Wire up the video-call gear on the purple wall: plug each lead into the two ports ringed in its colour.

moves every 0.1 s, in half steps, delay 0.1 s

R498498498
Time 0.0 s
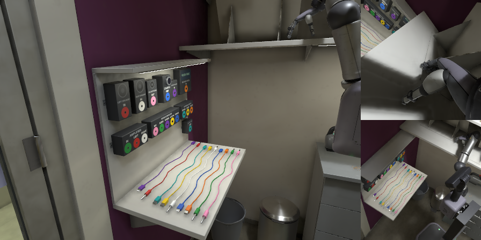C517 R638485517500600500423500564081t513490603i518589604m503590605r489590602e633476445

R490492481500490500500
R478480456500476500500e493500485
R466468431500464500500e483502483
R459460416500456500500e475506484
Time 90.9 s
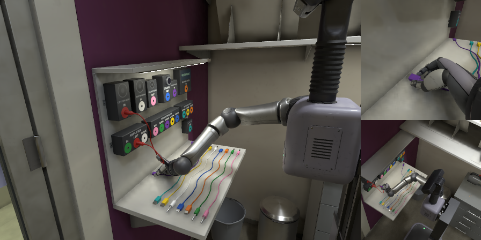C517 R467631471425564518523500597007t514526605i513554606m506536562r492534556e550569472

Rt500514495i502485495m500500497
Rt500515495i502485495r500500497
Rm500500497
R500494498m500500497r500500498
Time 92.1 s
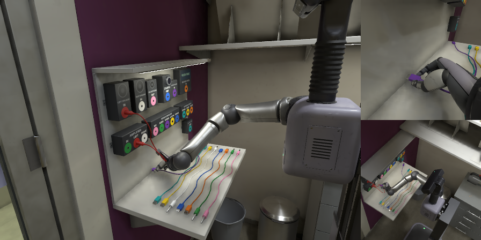C517 R467626471425564518523500597006t513527605i513553606m506537555r492535549e550565474

hold
R514472495t501510498i502490498
R529444494i502489497m500501499
R548414498494500503500r500500499
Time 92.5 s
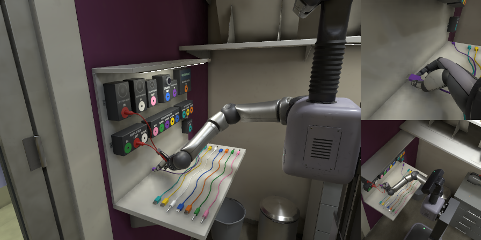C517 R467624470425564518523500597005t513527605i513553606m506537556r492535549e551565474

R562396505490502505500t501510497
R573384518483504509500t501511497
R578378529481508512500t501513496i501488496m500500499r500501499e588444574
R588378532483514511500t502514495i502486495m500500498r500501499
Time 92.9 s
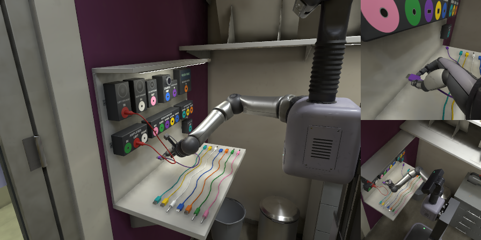C517 R476609472424563515524506597006t513527605i513553606m506538555r492535548e557556483

R594380530491520507500t502516495i503485495r500501499
R590382530502526498500t502517494i503483494
R578386531511530491500t502519493i503482493r500500499
R545398536515530485500
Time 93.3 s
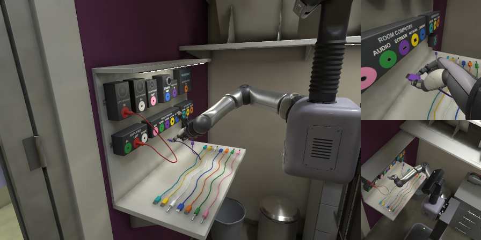C517 R490591477423561519533512594005t513527605i514552606m506538553r492536547e570548492

R515418539515526483500e495444488
R497444532511518487500e489452485
Rt501513496i500486496e489468487
Rt501509497i499490497
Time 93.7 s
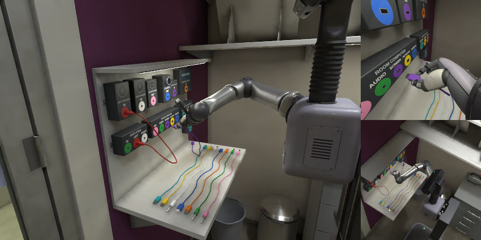C517 R493579484432565534546502589005t513528605i514553606m506538553r492536547e571539491

Rr500500501
Rm500500501
hold
R496498498
R486494501504496496500
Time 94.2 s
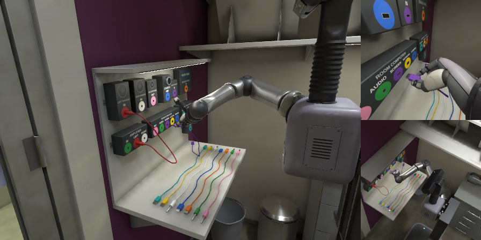C517 R493578484433565534546501589006t513527605i513553606m506538553r492536548e571538490

R476492504506492495500
R469492507506492495500
R471496510
R479500510
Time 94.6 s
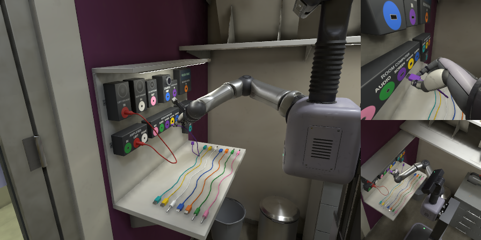C517 R491578485433566534544498590006t513527605i513553606m506538554r492536548e569537490

R485504509
R491504507
R494504505
R496502504
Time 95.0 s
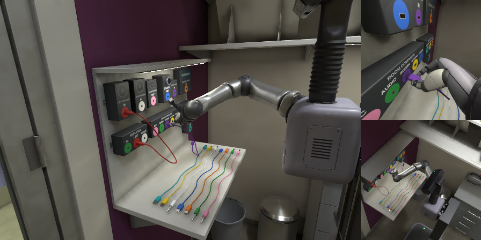C517 R488578487433566534543497590006t513527605i513553606m506538554r492536548e568538489

R496498502
R496498500t502511497i502489497
Rt502513497i502488496
Rt502514496i502486495m500500499
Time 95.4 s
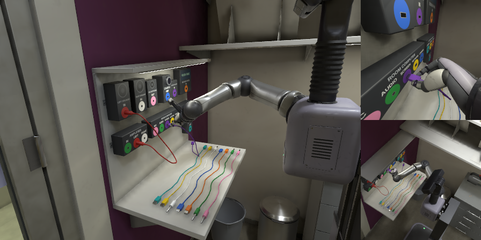C517 R487578487433566534543497590006t513527605i513553606m506538554r492536548e568538489

Rt503516495i503484495r500500499
Rt503517494i503483494
Rt503519494i503482494
Ri503481493
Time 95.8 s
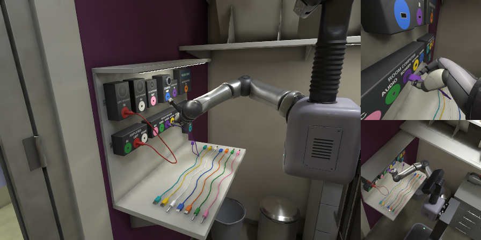C517 R487578487433566534543497590005t513528605i513553606m506538553r492536547e568538489

R496500500t504521492i504479491
R490500499492504503500t505527488i505472487
R484500501487508507500i502471486
R478500500496508502500t504527487i498472486
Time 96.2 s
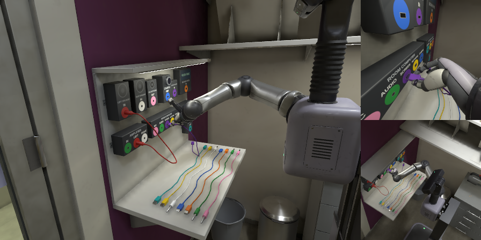C517 R487578487433566534543498590004t512529605i520552606m506538553r492536547e568538489

R480500500508508495500
R482502500504506498500
R484506501492506505500
R484506501490504505500
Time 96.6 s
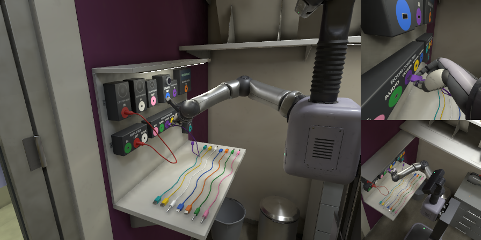C517 R486578488435566537548498588003t507530604i513553606m506538553r492536547e566538487

R486504501498500502500
Rt509525489
hold
hold
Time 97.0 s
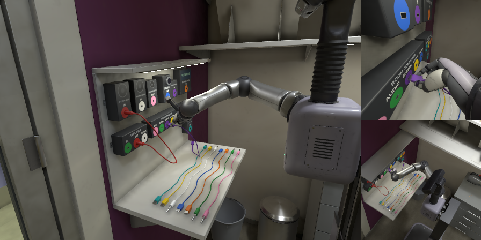C517 R486578488434566536549502587003t506531603i513554606m506538553r492536547e566538487

hold
R492502497502496498500t510522491i505473488
R499502494502494498500t509520493i504475490
R505502492504492498500t509518494i504476491
R511502491504492498500t508518494i504477492
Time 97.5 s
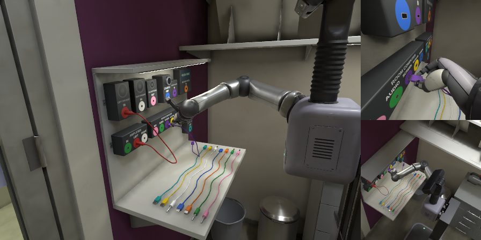C517 R486578488434566536548500588003t507530604i513554606m506538553r492536547e566538487

R515500489504492498500t507517494i503478492
R517498489504492498500t505518493i503479492
R517498491502494498500t502513496i501485495
Rt503509497i497490496
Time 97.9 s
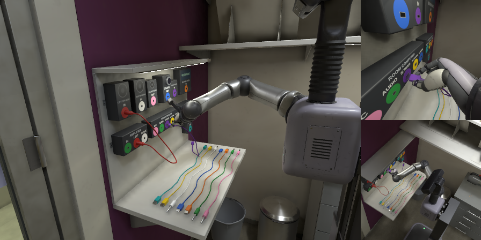C517 R487578486433566535544498590004t511529605i517552607m506538553r492536547e568537489

hold
Ri501490497m500500501r500500501
Rt502511497
hold
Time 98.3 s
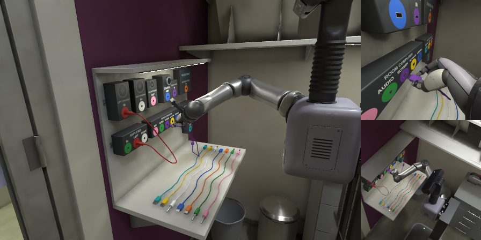C517 R489578486433566534543497590006t511527605i513553606m506538553r492536547e569537489

R500496498500500498500t500510497
R496492496495508494500
R492486495489514489500
R490488497489514491500e479486482
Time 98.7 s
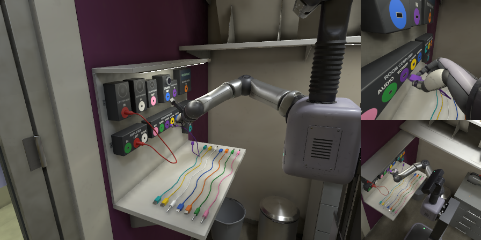C517 R489578486434567534544497590005t510528605i513553606m506537554r492536548e569537489

R490492499e487484487
R492498503496504498500
R494502505
R495504508
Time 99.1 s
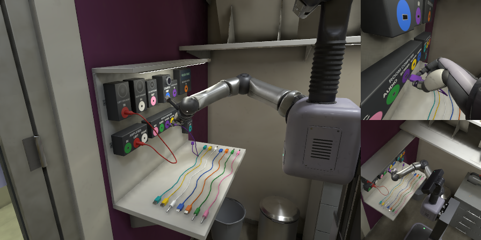C517 R488577486439571534549500587005t510528604i513553606m506537554r492536548e566535487

R496506506
R496502502
R496498500t500509498
hold
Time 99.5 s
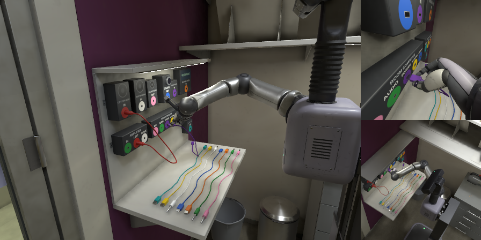C517 R487578488439571534549500587005t509528604i513553606m506537554r492536548e566535487

hold
hold
Rt503512497i502488497
Rt503513496i502487496
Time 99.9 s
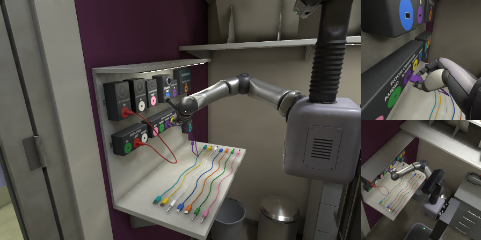C517 R487578488439571534549500587005t508527605i513553606m506537554r492536548e566535487

Rt503515495i502485495m500500499
Rt503516494i502483494r500500499
Rt503517494i502482493
R500500496t504518494i503481493
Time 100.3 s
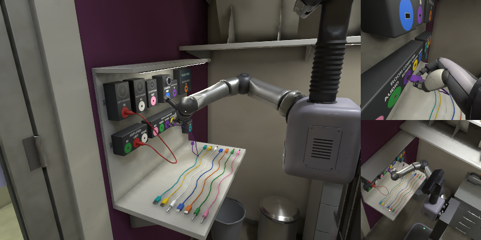C517 R487578488439571534549500587005t508528604i513553606m506537553r492536548e566535487

R506500495t504517495i503482494
R511500491t504512497i502487496
Rt504509498i501491497
Rt504510497m499500501r500500501
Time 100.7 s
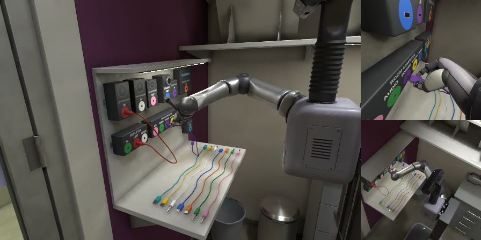C517 R487578487439571534549500587005t507528604i513552606m506537553r492536547e566535487

hold
hold
hold
R502494496496506504500
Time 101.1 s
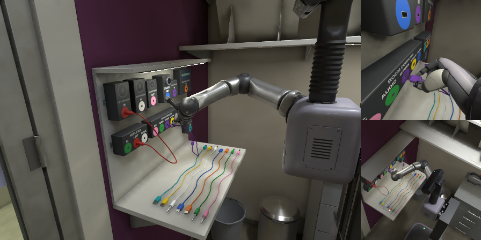C517 R488578487439571534549500587005t508527604i513553606m505537553r492536548e566535487

R503492494491510509500
R503490492487516513500
R503490492485516513500
R498492496489512509500
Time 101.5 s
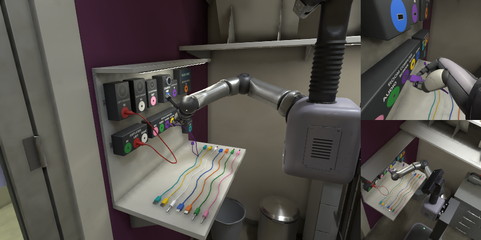C517 R488577487438570534553506584005t508528604i513553606m505537554r492536548e566535487

R496496500
R494502503
R494504505
R494506505
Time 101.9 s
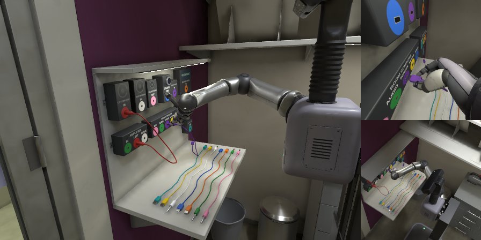C517 R487577487437570534556511582005t508528604i513553606m505537554r492536548e566535487

R494504503
hold
R496498500
hold
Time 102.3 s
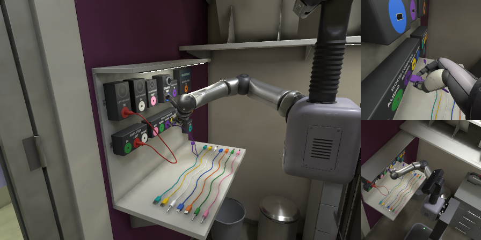C517 R487577488437570534556511582005t508528604i513553606m505537554r492536548e566536487

hold
Rt502511497i502489497
Rt502512497i502488497
Rt503514496i502486496
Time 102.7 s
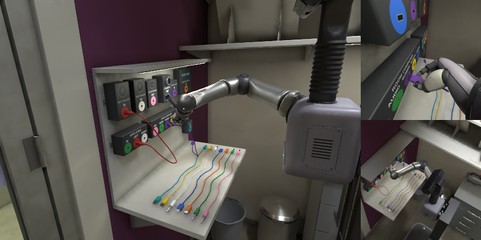C517 R486577488437570534556511582005t507528604i513553606m505537554r492536548e566536487

Rt504515496i502484495m500500499r500500499
Rt505517494i503482493
R503500494t505518494i503481493
R507500493
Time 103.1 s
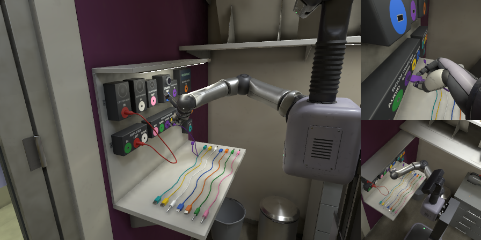C517 R486577488437570534556511582004t507529604i514553606m505537553r492536547e566536487

R509500493t505517494
Rt504513496i502487496
Rt504509498i501491498
R502498496m500500501r500500501
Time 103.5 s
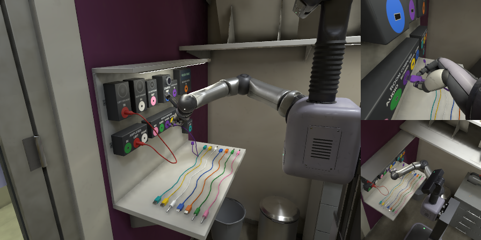C517 R487577487437570534556511582004t507528604i514553606m505537553r492536547e566536487

Ri501490497
hold
hold
R500496496
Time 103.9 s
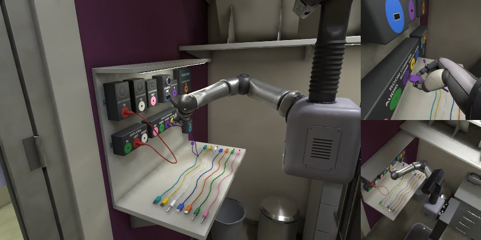C517 R487577487437570534556511582005t508528605i514553606m505537553r492536548e566536487

hold
R498496496
hold
R496498498
hold
R496500500
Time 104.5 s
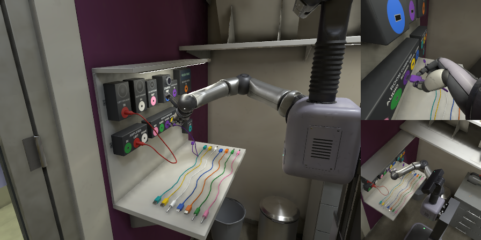C517 R487577487437570534556511582005t508528605i514553606m505537553r492536548e566535487

R496500500
R496498500
R496498500
R496498500
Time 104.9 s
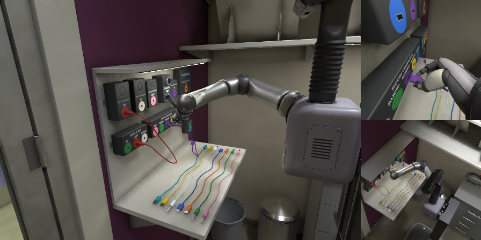C517 R486577487437570534556511582005t508528605i514553606m505537553r492536548e565536487

R496498500
Rt504511497
Rt504513496i501488496
Rt504514496i501487496
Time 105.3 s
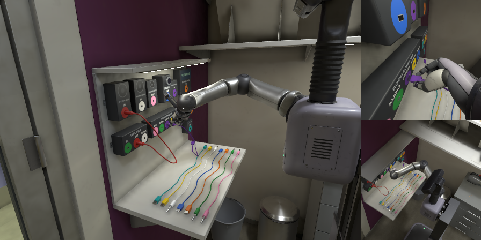C517 R486577487437570534556511582005t508528604i514553606m505537553r492536548e565536486

Rt504515495i502485495r500500499
Rt505519493i503481493
Rt507527488i505473488
R498502500500500502500t507528488i505472487
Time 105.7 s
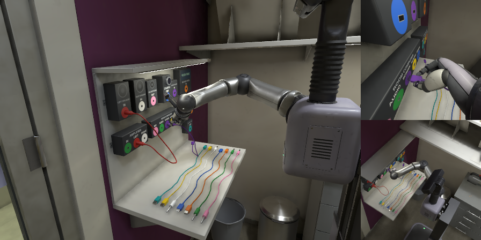C517 R486577487437570534556511582004t507529604i513553606m505537553r492536547e565535486

R500504500496500504500m500500499
R498504502494500503500t508525489i505474488
R496502500500500500500t508527488i505472487
R494502497508500495500
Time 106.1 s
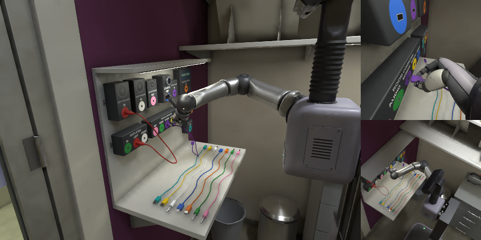C517 R486578488436569533556513582003t506529604i513553606m505537553r492536547e566536487

R492498495506500499500t509527488
R492496497498500502500
R490496499498500502500
R490498499504500498500
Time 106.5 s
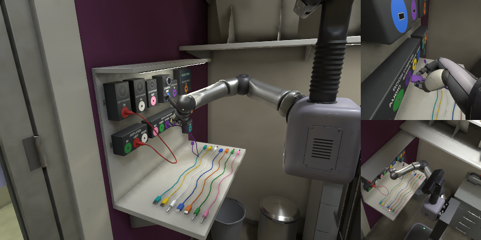C517 R486577488437569535557511582002t505531603i514553606m505537553r492536547e565536486

R488502499504500496500
R488502499502500498500
R490502501498500502500t511525489
hold
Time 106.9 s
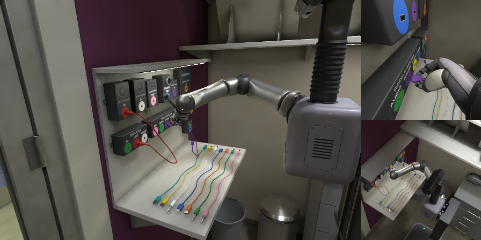C517 R486577488437570535557510581002t505531603i514553606m505537553r492536547e564536486

R490504499
Rt512526489
R490504499500498500500
hold
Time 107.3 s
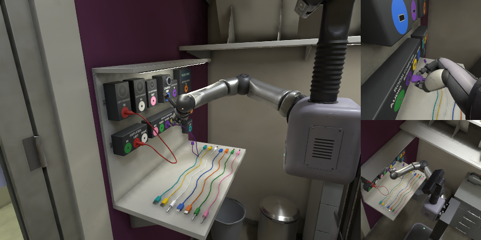C517 R486577488437569535557512581002t505531603i514553606m505537553r492536547e565536486

hold
Rt513525488
hold
R492500499500496500500
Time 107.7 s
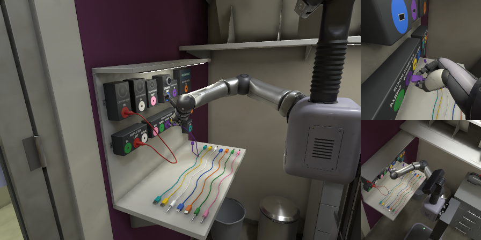C517 R486577488437569534557512582002t505531603i514553606m505537553r492536547e565536486

R494500501500494500500
R498500502500492500500
R500500502500490500500
R500500502
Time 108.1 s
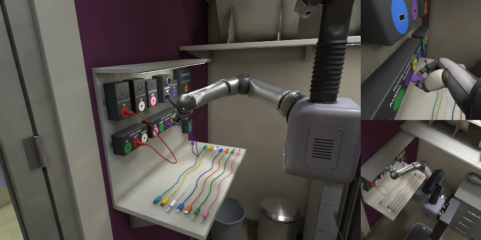C517 R486577488436569533555512583002t506531603i514553606m505537553r492536547e566536487

R500500502
R500500502
R500498502t512526488i504471486
R498498502500502500500
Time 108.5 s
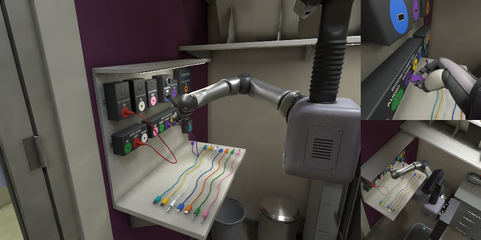C517 R486577488435569531552512584003t507530603i514553606m505537553r492536547e567535488

R496498502500506500500
R496500500500508500500
R496500500500510500500t508526489
R496500500
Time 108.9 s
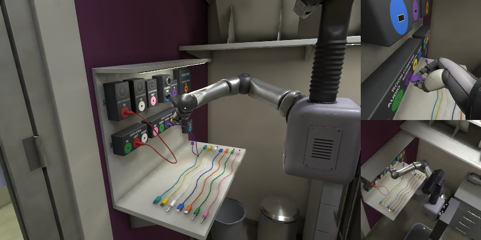C517 R486577488435570532554512584003t508530604i514553606m505537552r492536547e567535487

hold
hold
hold
R496500498502506500500
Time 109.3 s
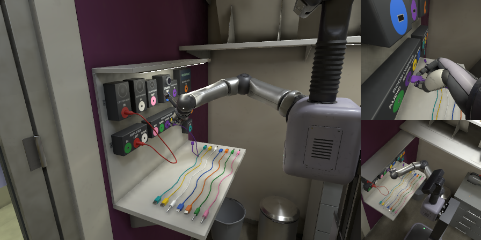C517 R486577488436570533556512582003t506530604i513552606m505537552r492536547e566535487

R496500498502512500500
R496500496502518500500
R496500496500520500500
R496500496498520502500e479494482
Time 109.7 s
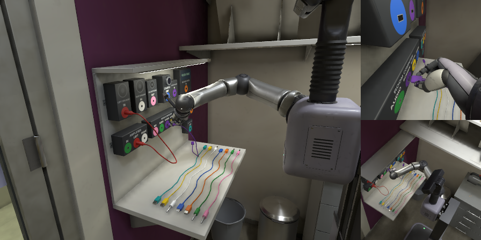C517 R486577488438569537561512579003t505530604i513552606m505537552r492536547e564535486

R494502496496520504500
R494502496500518500500e476486476
R492500495504516496500
R492500497500512500500e484486481
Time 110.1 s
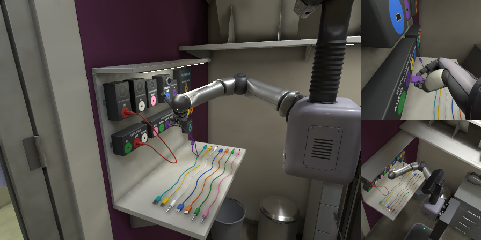C517 R486577488442569542568513572003t505530604i513552606m505537552r492536547e561535483

R492500499494508505500e495486490
R492500501494502505500
R492500503500498502500
R492502503502496498500
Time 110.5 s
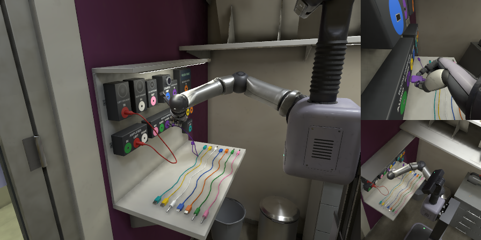C517 R485577488443569544571515569002t505530603i513552606m505537552r492536547e560533481

R492500501
hold
hold
hold
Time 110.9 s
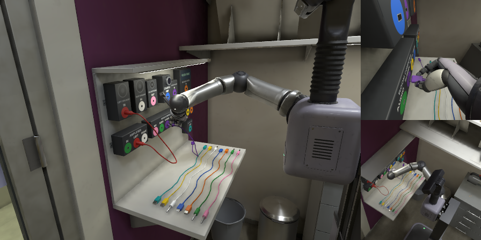C517 R485577488443570543570514570002t504530603i513552606m505537552r492536547e560532480

R496500500498500502500
R498498500494500503500
R498496500490500505500
R500494500485500507500t512526488
R500494500483500509500
